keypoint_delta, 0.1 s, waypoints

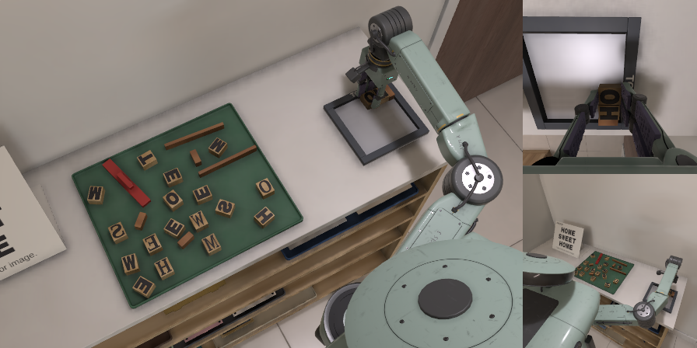R 259 1188 820, 0 100 0, -47 0 88, 35. Base. Camera 1226, -1 89 45, 100 1 0

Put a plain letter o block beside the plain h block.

R499501500508499491496499510 B499500500
